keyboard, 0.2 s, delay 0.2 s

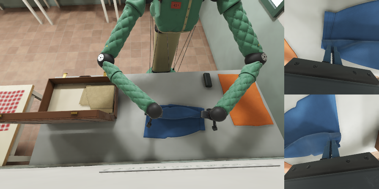R 60 904 285, 3 97 23, -99 0 16, 4. L 443 970 284, 4 97 23, -99 0 16, 7. Base. Camera 1894, -2 90 43, 100 2 0

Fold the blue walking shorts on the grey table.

R> a3 f18 s16 i1 x4 L> a2 f11 s10 i2 x1
